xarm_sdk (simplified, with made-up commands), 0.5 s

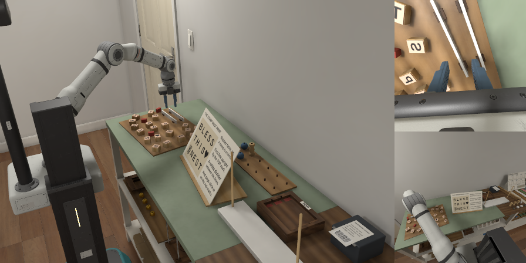R 363 -610 95, 0 -1 -100, -19 -98 1, 37. Base. Camera -1566 38 978, 82 -34 -46, -40 -91 -5
arm.set_servo_cartesian([362.8, -610.2, 94.8, 179.6, 0.1, -10.7])
arm.set_gripper_position(283)
base.move(0.0, 0.0, 0.0)

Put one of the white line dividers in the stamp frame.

arm.set_servo_cartesian([357.1, -603.9, 68.0, 179.7, 0.3, 7.2])
arm.set_gripper_position(152)
